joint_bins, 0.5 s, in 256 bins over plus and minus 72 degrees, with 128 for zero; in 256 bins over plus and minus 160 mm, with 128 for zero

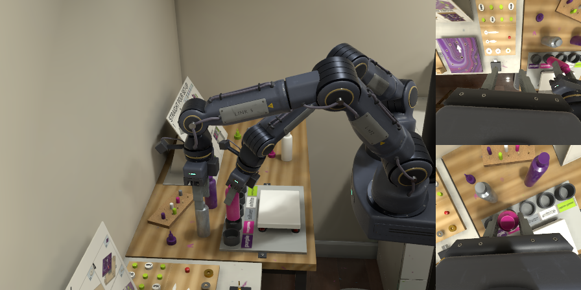R joints -61 74 -29 67 -9 45 66, 522 176 123, 40 -9 -91, -22 -97 0, 40. L joints 15 33 2 66 -21 77 -9, 543 392 261, 0 -1 -100, 1 -100 1, 45. Torso joints 577. Base. Camera 226 1345 951, 24 -85 -48, -97 -24 -6

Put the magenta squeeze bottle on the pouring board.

129 135 128 128 128 122 130 120 128 128 128 128 128 128 128 105 128 128 128 128
